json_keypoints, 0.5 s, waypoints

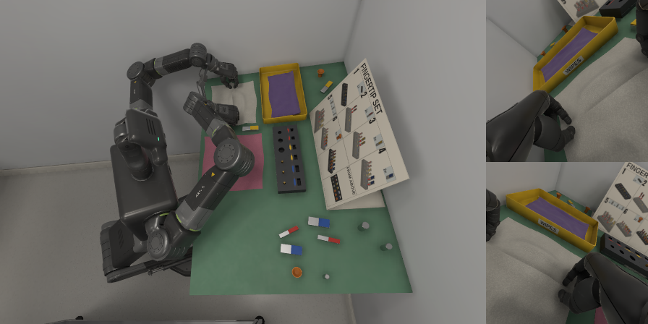R 445 211 14, 7 20 -98, 94 -34 0, 0, tips 16 36 123, 16 59 125, 7 44 69, -10 41 61, -22 40 55. L 515 390 15, 4 6 -100, -93 36 -1, 0, tips 16 -39 122, 16 -58 125, 7 -45 63, -10 -43 56, -22 -42 51. Base. Camera 361 -442 846, 5 46 -89, 92 -38 -14
{"right": {"points": [436.6, 186.9, 131.4, 435.5, 214.8, 14.2, 454.5, 207.9, 14.2], "thumb": [15.5, 36.2, 123.5], "index": [15.8, 59.4, 124.7], "middle": [6.8, 43.5, 68.7], "ring": [-10.2, 40.9, 61.2], "little": [-21.7, 40.0, 55.4]}, "left": {"points": [510.3, 382.3, 134.3, 505.3, 393.1, 14.5, 523.9, 386.0, 14.7], "thumb": [16.0, -38.8, 122.3], "index": [15.8, -58.5, 124.8], "middle": [6.5, -44.5, 62.8], "ring": [-9.9, -42.9, 56.1], "little": [-21.7, -41.7, 51.0]}, "base": [0.0, 0.0, 0.000]}

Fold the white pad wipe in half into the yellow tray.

{"right": {"points": [437.1, 186.9, 128.0, 434.3, 215.3, 11.0, 453.2, 208.7, 10.6], "thumb": [16.6, 51.2, 118.3], "index": [18.0, 44.2, 119.1], "middle": [6.6, 43.5, 66.5], "ring": [-10.2, 41.6, 58.3], "little": [-21.0, 40.8, 53.8]}, "left": {"points": [510.9, 382.7, 130.0, 503.1, 394.6, 10.4, 521.7, 387.4, 10.1], "thumb": [16.9, -50.4, 118.8], "index": [18.8, -42.3, 119.1], "middle": [6.5, -44.4, 63.1], "ring": [-10.2, -42.4, 56.3], "little": [-21.7, -41.2, 52.5]}, "base": [0.3, 0.0, 0.000]}
